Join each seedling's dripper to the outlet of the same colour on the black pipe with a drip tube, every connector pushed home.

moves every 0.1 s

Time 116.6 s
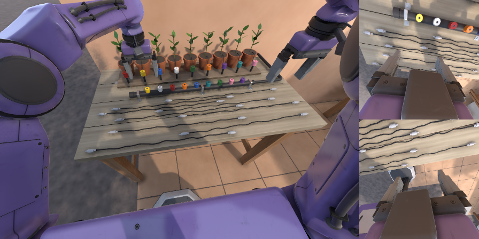C555 R590567342500600500599500515094e544505272 L465584369500600500599500515094e446526287

hold
R500498500 L500498500
R500492500e500492500 L500492500e500492500
R500484500e500484500 L500484500e500484500
R500474500e500476500 L500474500e500476500
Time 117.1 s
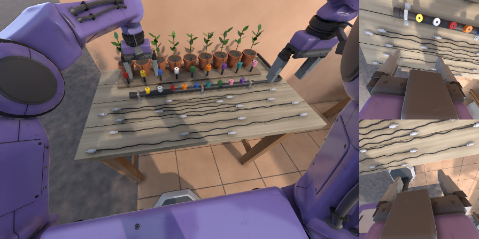C555 R590567342500600500599500515094e544505272 L465584369500600500599500515094e446526287

R500467499e501472499 L500467499e500472500
R500465499e501471499 L500465499e500471500
R500468499e501471499 L500468500e500471500
R500471500e500471500 L500471500e500471500
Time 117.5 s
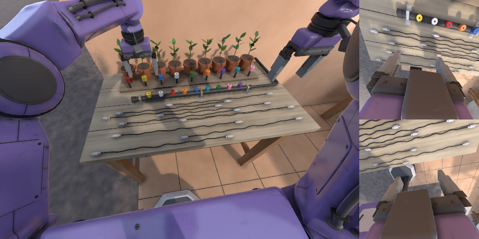C555 R590565342500600500599500515094e544505272 L466582369500600500599500515094e446526287

R500472500e500471500 L500472500e500471500
R500471500e500471500 L500471500e500471500
R500472500e500471500 L500471500e500471500
R500471500e500471500 L500471500e500471500
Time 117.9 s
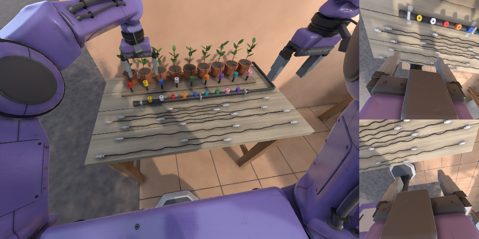C555 R590565342500600500599500515094e545505272 L466582369500600500599500515094e446526287

R500473500e500471500 L500474500e500471500
R500478500e499472501 L500479500e500472500
Re499481501 L500487500e500480500
R500494500
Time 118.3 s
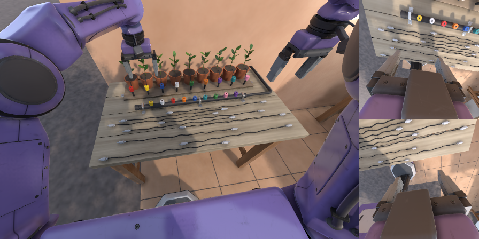C555 R590567342500600500599500515094e544505272 L466584369500600500599500515094e446527287

hold
hold
hold
B499500495
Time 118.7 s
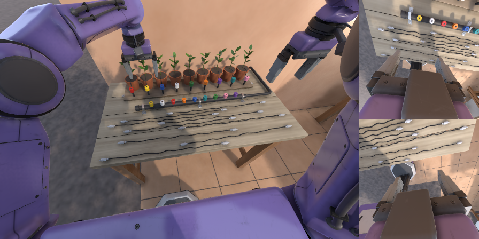C555 R590567342500600500599500515094e544505272 L466585369500600500599500515094e446527287

B496500485
R500499499 B491500470
R502499498 L502498499 B487500456
B484501444
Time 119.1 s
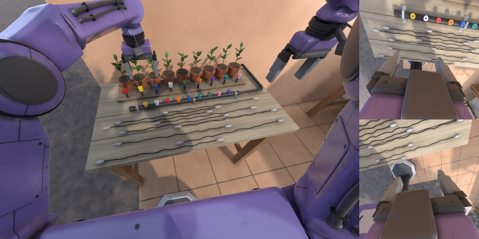C555 R590567342501600500599500515094e545505271 L466585369500600500599500515094e447527287

R503499497 L503498498 B482501435
R502500498 L502499499 B480501428
B478502424
B477502420
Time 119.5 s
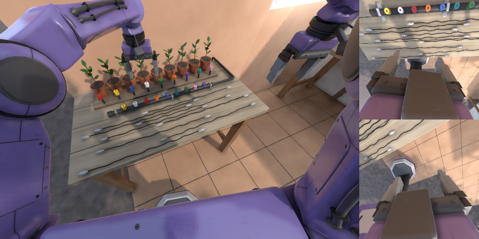C555 R590567342500600500599500515094e544505272 L466584369500600500599500515094e446527287

L501499499 B477502419
B477502422
B478502426
B480501433
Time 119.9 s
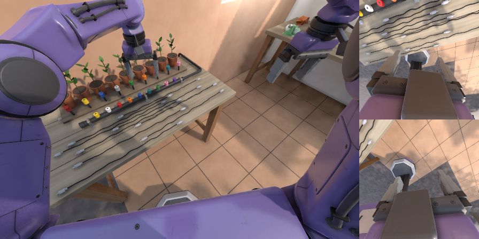C555 R590567342500600500599500515094e544505272 L466584369500600500599500515094e446527288

B484501442
L497501500 B487501452
B490501464
R498500502 B493500478
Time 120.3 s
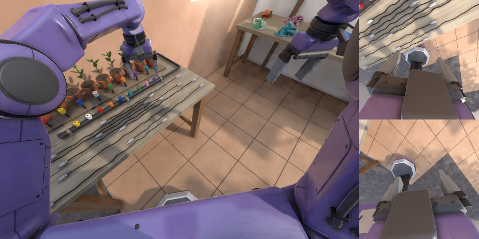C555 R590567342500600500599500515094e544505272 L466584369500600500599500515094e446527288

L498500500 B498500491
R496499502 L497500500 B507500493
B519500486
B532500474
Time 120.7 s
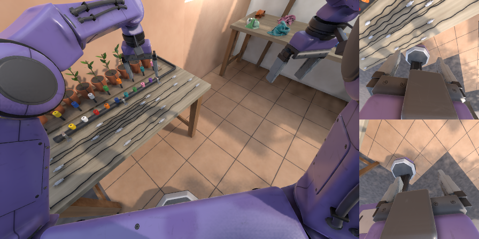C555 R590567343500600501599500515094e545505274 L466584369500600501599500515094e447527289

R502503505 B543499464
L503502505 B553498455
R503502502 B561497450
B566497448
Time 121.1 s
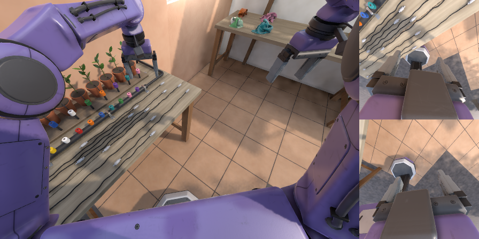C555 R590567342500600500599500515094e545505275 L466584369500600500599500515094e447527292

B569497446
R500500500 B569497446
B566497447
B561497451
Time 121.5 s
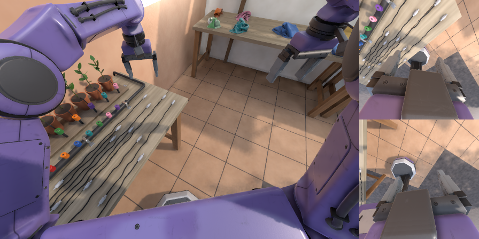C555 R590567342500600500599500515094e545505271 L466584369500600500599500515094e447527287

B553498457
B544498466
R499498497 B532499475
B520499485
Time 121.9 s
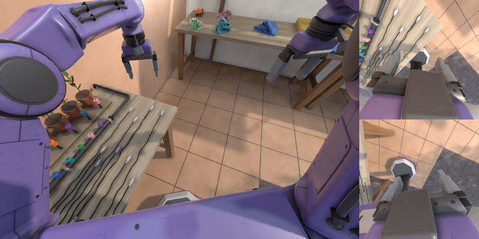C555 R590568342500600500599500515094e544505271 L466585369500600500599500515094e446527286

R498498497 L498498496 B508499497
L498498496 B501499508
B499499520
B501499532
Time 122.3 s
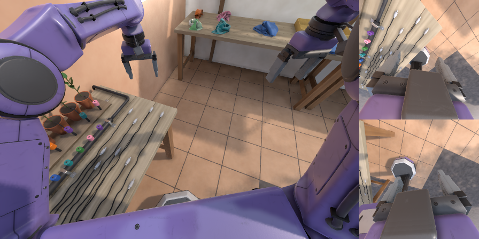C555 R590567342500600500599500515094e544505272 L465584369500600500599500515094e446527288

R498500502 B502499544
L497502503 B502500555
R498500503 L497501501 B502500564
B503500570
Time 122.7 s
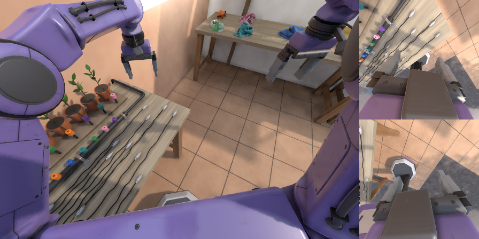C555 R589567342500600500599500515094e544505271 L465585369500600500599500515094e446526286

R498498498 B503500576
B503500581
B503500583
B503500583
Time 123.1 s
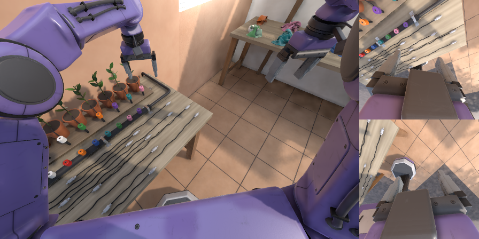C555 R589567343500600500599500515094e544505272 L465584369500600500599500515094e446526287

B503500581
B503500578
B503500572
B502500565
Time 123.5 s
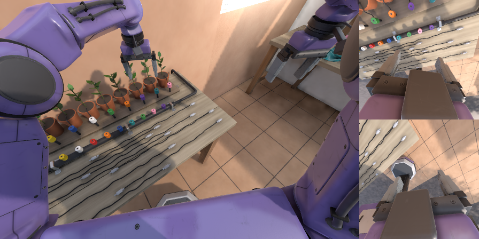C555 R589567343500600500599500515094e544505272 L465584369500600500599500515094e446526287

B502500556
B502500546
R502500499 B502499534
L502499500 B501499522
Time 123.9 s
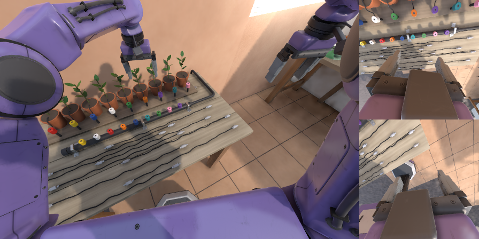C555 R589567343500600500599500515094e544505272 L465584369500600500599500515094e446526286

B500499510
R502500499 L503499500
R502500498
hold
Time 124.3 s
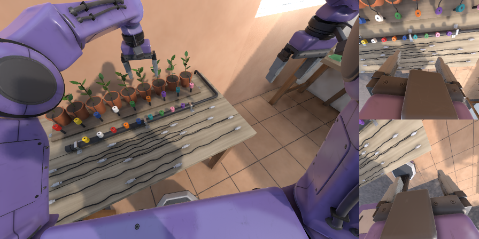C555 R590567342500600500599500515094e544505272 L465584369500600500599500515094e446526287

R500500500
hold
hold
hold
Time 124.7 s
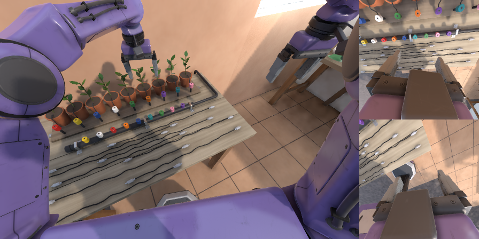C555 R590567342500600500599500515094e545505272 L465584369500600500599500515094e446526287

hold
R495501504499496498460 L496501495498503501460 B500500500
R489503510497491495460 L491502491496506502460
R482507516496485492460 L485505486493510504460
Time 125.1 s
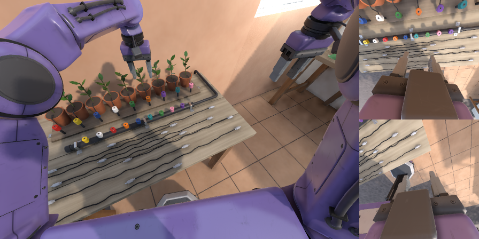C555 R588568344503600499598497520054e543505273 L464584367499600498599502512041e446526287

R478512519495481490468e490508511 L482509483491513505468
R476518521494479490500e495506510 L480513481490515505500
R475522522494479489500e501503509 L480516480489515505500
R475526522494478489500e505502510 L481518480489515506500
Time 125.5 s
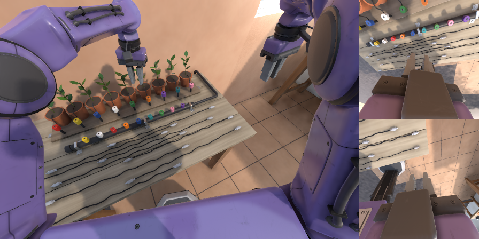C555 R581573350515599494590489542022e542507276 L458588362492599488600507495022e444526287

R475528521495478489500e506503511 L481520480489515506500
R474530521495478489500e507505514 L481523480489515506500
R474532521494478489500e507506516 L481524481490515506500
R474533521494478489500e507508520 L481526481490515506500
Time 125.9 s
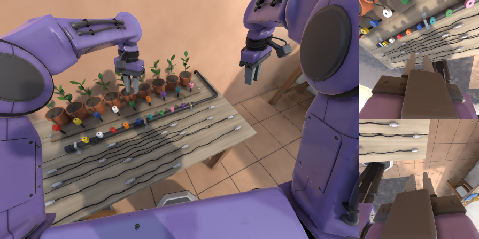C555 R573583357529595493575482563022e544509280 L452596355483596479597512478022e442526287

R475535521494478489500e502511522 L481527481490515506500
R476536521495478489500e500514523 L482528481489515506500
R476538520495478489500e496517524 L482529481489515506500
R476539520495478490500e496518525 L482530482489515505500
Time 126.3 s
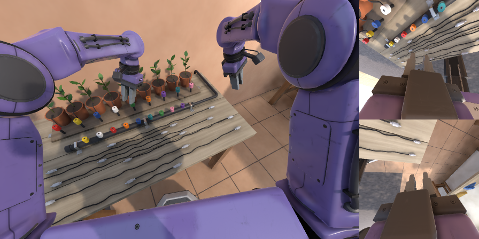C555 R565594364542591495555478580022e544513287 L446605349473592471591515461022e441527288

R476540519494478490500e494521525 L482530482489516505500
R477541519494478489500e495523526 L483531482489516505500
R478542519494478489500e493526526 L483532482490516506500
R478542519495478489500e495527526 L483533483490515506500
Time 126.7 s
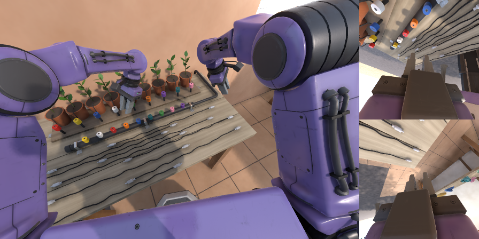C555 R559605369552586500535479591022e542520296 L441613345464587467583514446022e441530290

R479543519495478489500e492529525 L483533483490515506500
R480543518495478489500e490532523 L484534483489515506500
R481543518494478489500e491534523 L484534483489515506500
R482544517494478489500e492536522 L484535484490515506500
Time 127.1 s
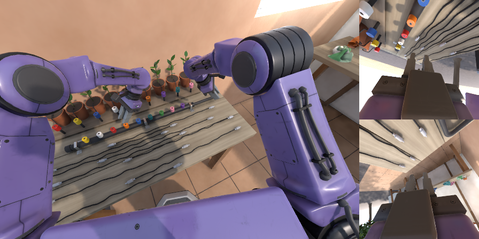C555 R551621376562578509507483598022e540530304 L435625339451579464570512430022e441534292

R483544517494478489500e495537521 L484535485490515505500
R485545516495478489500e493538518 L484536485490515505500
R487545515495478489500e493539517 L485536485489515505500
R489544514495478489500e496538515 L485536486490515506500
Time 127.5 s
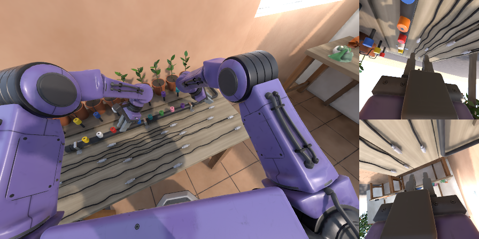C555 R547633380567572518485489598022e538542310 L431635334442573464559507420022e441539295

R491542513495479490500 L486536487490515506500
R494538511495481491500 L487533489491513505500
R497533509496483492500e498528508 L489529492493511504500
R500528507497488494500e504524508 L491525494495508502500
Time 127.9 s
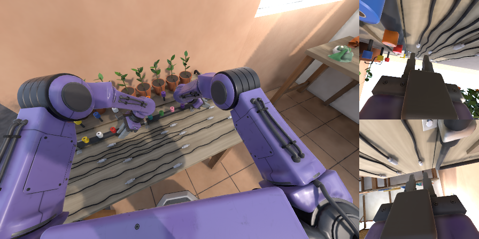C555 R544647384569565530462498592022e536553314 L426647331432565466545501411022e443546298

R502524505 L493522495
R503517503 L495515497
L497509498
hold
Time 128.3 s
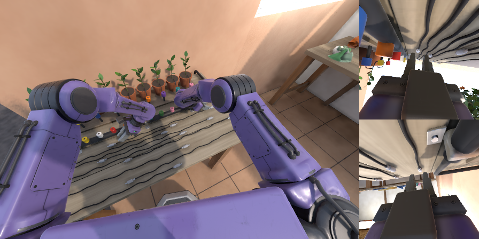C555 R545652386569564532458500591022e537559315 L425652330431564467543500410022e443551300

hold
hold
hold
R508502505 L490502496
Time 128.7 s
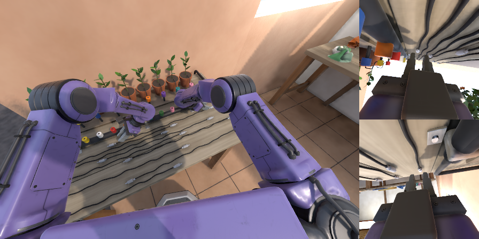C555 R545652386569564532458500591022e537559316 L425652330431565467543500410022e443551300

R516504509 L479505493500499501500
R523506513 L469507489500498501500
R525507514 L467508489e480500499
R523510513 L470511489
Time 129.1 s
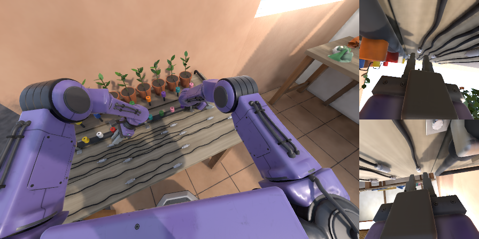C555 R551654389570564532458500591022e540561317 L417654327431564466544500410022e439550300

R519513510 L477513491500499500500
R513512507 L485512494
R508509503 L491509498
R503506502 L496506501
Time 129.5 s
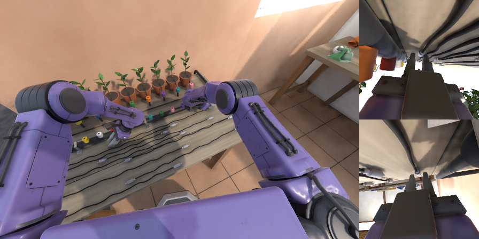C555 R556658392570564532458500591022e542565318 L411658325431564466545500411022e435552300

R501506500 L499506501
R500506500 L500506500
R500506500 L500506500
hold
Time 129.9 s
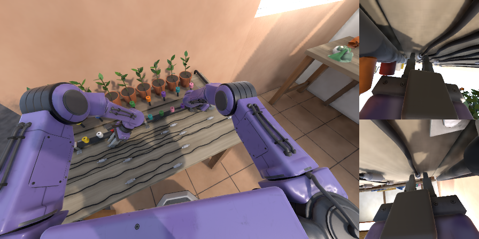C555 R556660392569564532458500591022e542566318 L410660325431564466545500411022e435554300

hold
hold
R499500499500500500478 L500500500500500500478
hold
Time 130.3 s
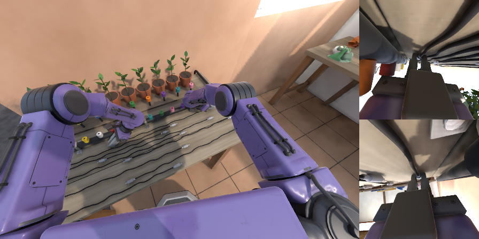C555 R556660392569564532458500591013e542567318 L410660325431564466545500411013e435554301

hold
R500500500
hold
hold
R497486499500500501500 L504485502501500500500
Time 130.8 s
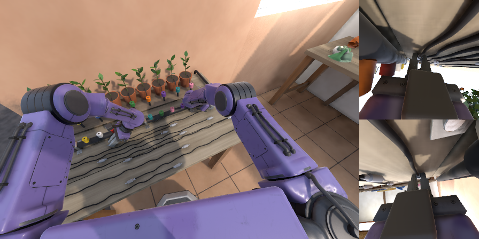C555 R556660392569564532458500591012e542567318 L410660325431564466545500411012e436554301

R494472498500501503500 L509469505503499499500
R489456497500503507500e508458496 L516451509507497496500
R486449495500505512500e515452495 L522441512510494493500
R483448495500507516500 L527437517514491490500
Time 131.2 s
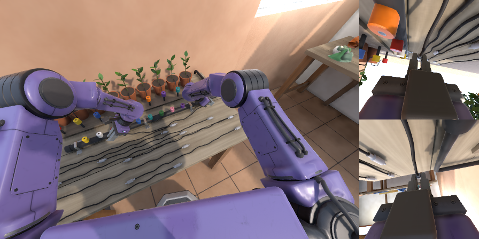C555 R553647391565570530461496592012e544556317 L415645328435569469548505412012e436543297

R481450495499508519500 L531436522515490489500e491453474
R479454496499508521500 L534438526517489489500e493459475
R477456496499508522500 L537440530517489488500
R476459496499509522500 L539443533518489488500
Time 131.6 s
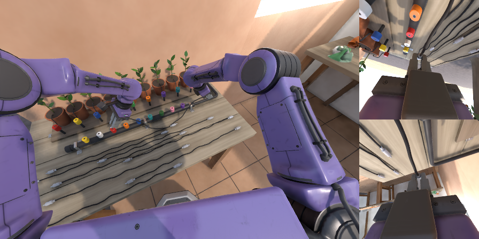C555 R546633389550583525471489595012e551542314 L426626336448582476559514420012e434529289

R475462496499509523500 L540445536519489487500
R474465497499510523500 L541448538519488487500
R473468497500510523500 L540452540520488487500
R473471497500510523500 L540457542520488487500
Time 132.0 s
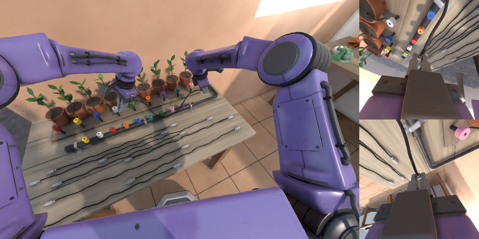C555 R538622388531593520484484597012e558535312 L439610348462592488571520432012e435523284

R474475497500509524500 L539461543520488487500
R474478498499509524500 L538465543520489486500e504499499
R475481498499509524500 L537469544520489486500e504501501
R475484498499510523500 L535474544520489487500e505503503
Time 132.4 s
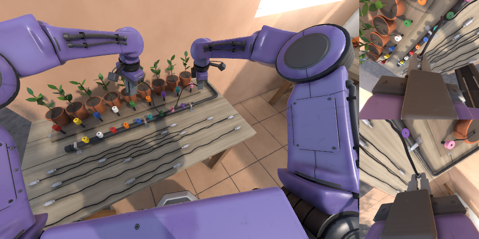C555 R530614388508598518499482598012e565532310 L451599362477597505582522447012e437522283

R475487498499510523500 L534479544520488487500
R475491498500509524500 L532484543520488487500
R477493499500509524500 L531488543521488487500
R478497499500509524500 L529494542521489487500
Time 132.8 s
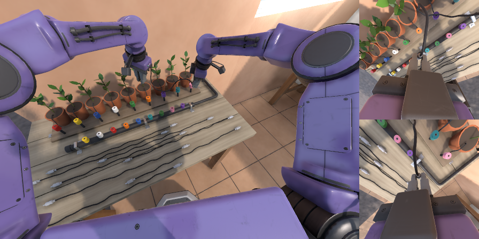C555 R522612387484597518513484598012e572532309 L461594376488596524591520463012e440523285

R479500499499510524500 L528499541521489487500
R479505499499510524500e527514502 L526505540521489486500
R480509499499509524500 L524511538520488486500
R482513499500509523500 L522518536520488487500
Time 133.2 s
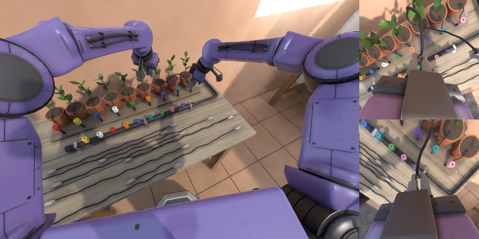C555 R515613387462590519527491596012e580535310 L469595388498590544597513479012e443526287

R483517499500509523500 L520525534520488487500
R485524498500509522500 L519535531520489488500
R486531499500508520500 L516545528518490489500
R488538499500506514500 L514556524513494492500
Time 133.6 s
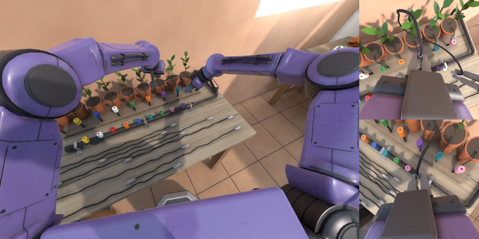C555 R511619386446581523536497593012e587543311 L475603397502581559600504491012e450530290

R490543499 L511563519
R493543499 L507564513
R495540499 L504559507
R497533499 L501549502
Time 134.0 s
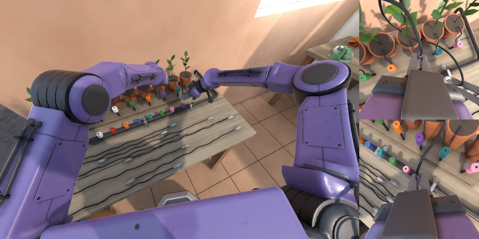C555 R508634386441577525539500592012e587551314 L478624403504577564600500494012e455542295

R499525499 L501537500
R500515499 L500523499
hold
L499505499
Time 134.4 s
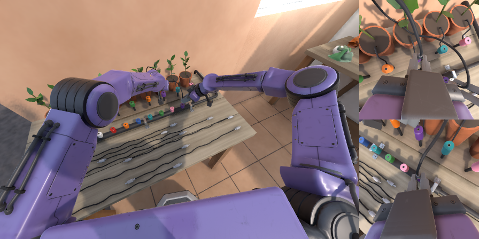C555 R508639386441577525539500592012e586555316 L478632403504576564600500494012e457548297

hold
hold
R500500500
R500503500 L500503500
R501507500 L499507500500499500500
